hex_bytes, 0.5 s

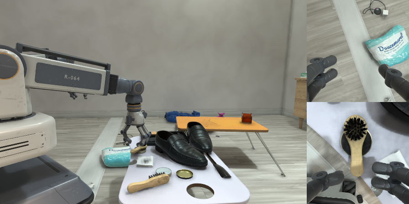R -79 303 815, 1 100 0, 86 -1 -52, 36, tips 0 -27 129, 12 27 130, -12 26 131. L -474 152 1277, 13 91 40, 95 1 -32, 64, tips 0 41 145, 12 -40 147, -12 -40 146. Camera 608, 0 14 99, 100 0 0

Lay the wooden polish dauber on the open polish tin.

793803526800800800B598008008008008008008008008008008008008008008007D9800800800800800800800800800
